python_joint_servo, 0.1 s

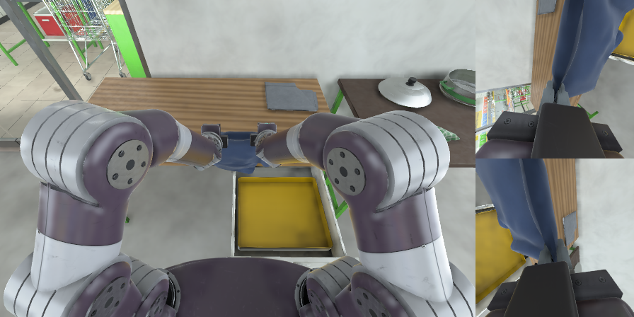R joints -21 -6 42 106 52 -23 -127, 518 -81 468, 81 -1 -59, 59 0 81, 13. L joints -23 -1 32 115 46 -26 -119, 509 74 473, 82 -1 -57, -57 0 -82, 9. Torso joints 704. Base. Head 0 52. Camera 16 3 974, 62 0 -78, 0 -100 0
right.servo_j([-0.371, -0.107, 0.736, 1.858, 0.904, -0.394, -2.211])
right.gripper.move(0.013)
left.servo_j([-0.403, -0.019, 0.552, 2.007, 0.799, -0.446, -2.083])
left.gripper.move(0.009)
torso.move(0.704)
base.move(0.000, 0.000, 0.000)
head.move(-0.001, 0.902)

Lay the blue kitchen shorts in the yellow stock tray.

right.servo_j([-0.372, -0.108, 0.736, 1.858, 0.904, -0.395, -2.210])
right.gripper.move(0.007)
left.servo_j([-0.402, -0.021, 0.552, 2.009, 0.798, -0.445, -2.083])
left.gripper.move(0.004)
base.move(0.000, -0.058, -0.002)
